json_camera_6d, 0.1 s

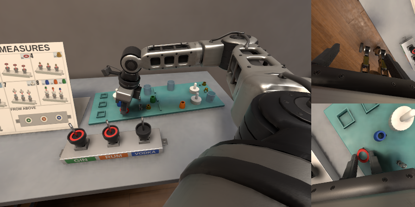R -121 19 535, -25 70 66, 12 -66 74, 28. L -473 73 76, 0 76 65, 68 -48 56, 110. Base. Head -47 41. Camera 1283, 0 -76 -65
{"right": {"position": [-0.121, 0.019, 0.535], "rotation": [-0.960, -0.269, -0.081, 0.122, -0.658, 0.743], "gripper": 0.028}, "left": {"position": [-0.473, 0.073, 0.076], "rotation": [-0.736, -0.441, 0.514, 0.677, -0.480, 0.558], "gripper": 0.110}, "base": [0.000, 0.000, 0.000], "head": [-0.826, 0.709]}

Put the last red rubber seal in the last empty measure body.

{"right": {"position": [-0.116, -0.008, 0.503], "rotation": [-0.966, -0.251, -0.062, 0.121, -0.654, 0.747], "gripper": 0.027}, "left": {"position": [-0.473, 0.073, 0.076], "rotation": [-0.736, -0.441, 0.513, 0.677, -0.480, 0.558], "gripper": 0.110}, "base": [0.000, 0.000, 0.000], "head": [-0.826, 0.709]}
